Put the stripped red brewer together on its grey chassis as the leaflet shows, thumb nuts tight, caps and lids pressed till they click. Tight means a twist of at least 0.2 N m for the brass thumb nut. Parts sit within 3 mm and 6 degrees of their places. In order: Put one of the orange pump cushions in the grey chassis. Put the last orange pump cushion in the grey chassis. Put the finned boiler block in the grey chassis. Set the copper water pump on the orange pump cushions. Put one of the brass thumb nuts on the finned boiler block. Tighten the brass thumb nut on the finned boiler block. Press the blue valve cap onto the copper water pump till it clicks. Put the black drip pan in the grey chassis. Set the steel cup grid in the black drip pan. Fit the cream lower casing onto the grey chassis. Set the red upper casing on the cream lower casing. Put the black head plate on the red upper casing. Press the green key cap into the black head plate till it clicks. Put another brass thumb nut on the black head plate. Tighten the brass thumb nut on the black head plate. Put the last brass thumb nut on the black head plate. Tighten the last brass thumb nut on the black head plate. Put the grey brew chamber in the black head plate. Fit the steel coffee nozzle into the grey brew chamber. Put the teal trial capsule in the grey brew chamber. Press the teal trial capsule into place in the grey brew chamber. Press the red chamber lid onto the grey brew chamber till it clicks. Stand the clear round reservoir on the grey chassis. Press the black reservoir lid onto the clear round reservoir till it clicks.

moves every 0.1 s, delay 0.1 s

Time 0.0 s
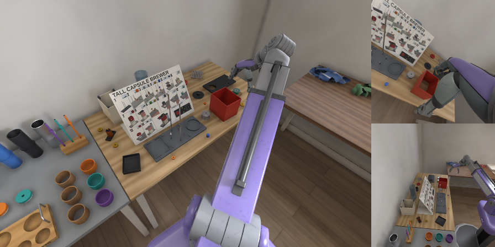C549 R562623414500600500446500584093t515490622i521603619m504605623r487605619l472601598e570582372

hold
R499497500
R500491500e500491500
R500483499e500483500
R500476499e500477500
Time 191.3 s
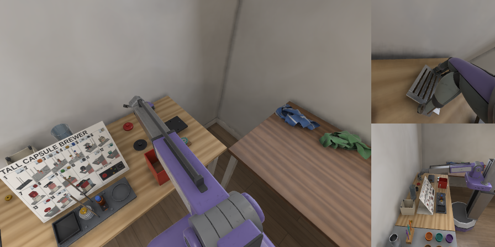C549 R436721463500600500520500598091t516492622i521598621m504598623r487598619l472594602e446666414

R493463479500497500500t500529502r500495501
R491458472500496500500
R490455467499495500500
R489456466499495501500
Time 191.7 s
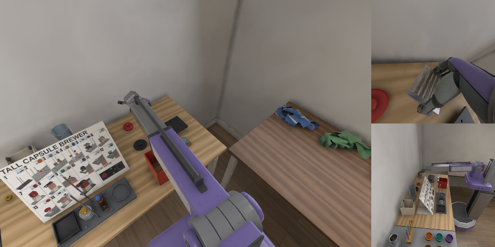C549 R432703452500600499514501599090t516492622i521598621m504598623r487598619l472592603e445648403

R488456465500495501500
R488456464500495501500
R488456464499495500500t499528501r501495501
R489456464499495500500
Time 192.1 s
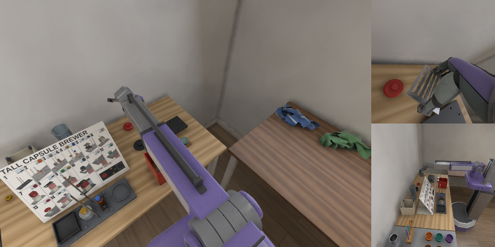C549 R427685437499600499507501600090t516492622i521598621m504598623r487598619l472592603e444633389

R488456464499494501500
R488457464499494501500
R488457464499495500500
R489457464499495500500
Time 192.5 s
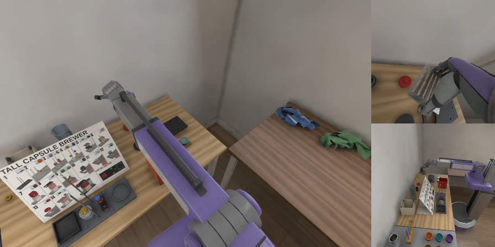C549 R422669424498600499500501600091t516492622i521598621m504598623r488598619l472592603e443621378

R488457464499495501500
R487459462499494501500t498528502
R487461460499494501500
R486468456499494501500
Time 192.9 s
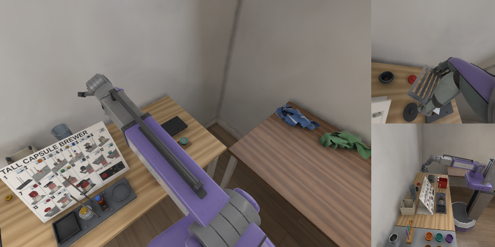C549 R416651408498600498492502600090t515492622i521598621m504598623r488598619l472592603e441606365

R484475452498493500500
R483482450498492500500
R482487448499492501500
R482490447499492501500
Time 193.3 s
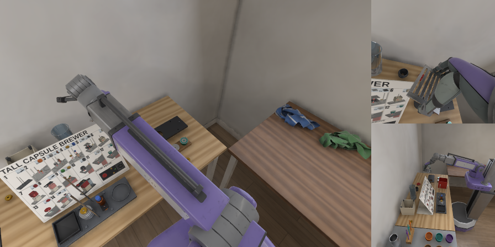C549 R408641385497600497480502598091t515492622i521598621m504598623r488598619l472592603e438596344

R482490446499492501500
R482490446498492501500
R482491447498492501500
R482491447498492500500
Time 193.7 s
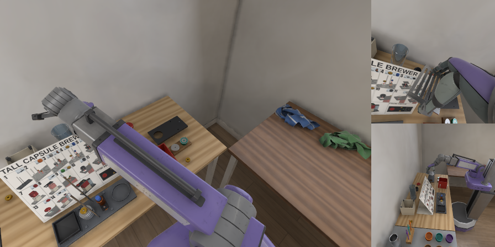C549 R399638362497600496469503595091t515492622i521598621m504598623r488598619l472592603e434594326

R482492447498492500500
R482492446498492501500
R482493447499492501500
R482495447499492501500t500528502i499488503m501491501r500495501
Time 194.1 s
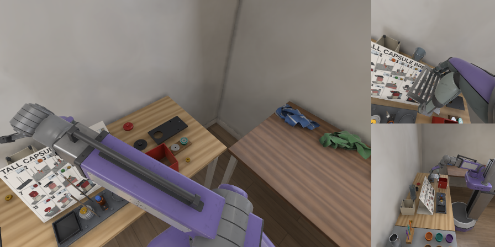C549 R392635339497600494458504591091t514492622i521598621m504598623r488598619l472592603e431591310

R481499446498492501500
R482506449498493500500
R484515452498493500500
R487530461499494501500
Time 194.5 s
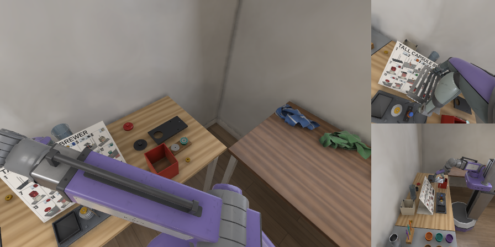C549 R384636320498600493450505586091t515492622i521598621m504597623r487598620l472592603e427592298

R490543471499495501500
R493550479
R494552482499497500500
R495554483499497500500
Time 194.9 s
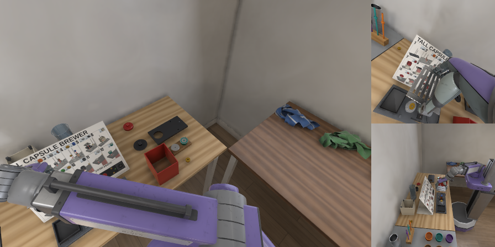C549 R380658307498600492444505583091t515492622i521598621m504597623r487598620l472592603e424610287

R496553485499498501500
R496553485499498501500t501528501i500489502
R496553486499498500500
R496553486500498500500
